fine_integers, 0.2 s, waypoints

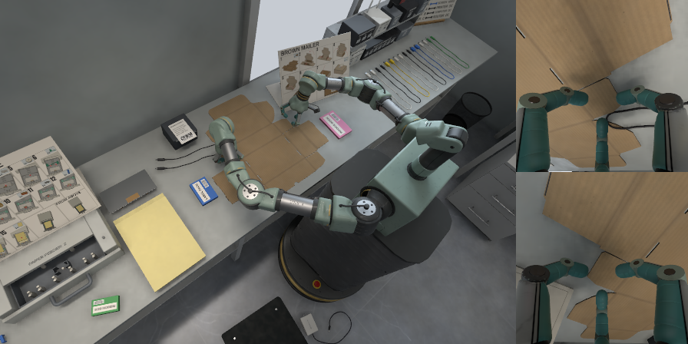R 579 -86 35, 1 17 -98, 8 98 17, 43, tips 0 -29 133, 25 14 132, -25 14 132. L 609 287 36, -2 -17 -98, 8 98 -18, 44, tips 0 30 133, 26 -15 132, -26 -15 132. Base. Camera 102 771 1190, 28 -40 -87, -67 -73 12
57873,-8620,3535,1283,31247,2731,4260,0,-2946,13252,2538,1446,13213,-2540,1446,13213,60906,28690,3564,-1307,-31115,2752,4369,0,3049,13309,2564,-1463,13240,-2565,-1459,13241,0,0,0

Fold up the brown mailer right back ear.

58086,-8154,899,1294,31172,2708,4307,0,-2912,13207,2535,1473,13247,-2537,1472,13247,61087,28169,896,-1297,-31195,2718,4354,0,2971,13272,2554,-1486,13264,-2554,-1483,13264,-7,-8,-2
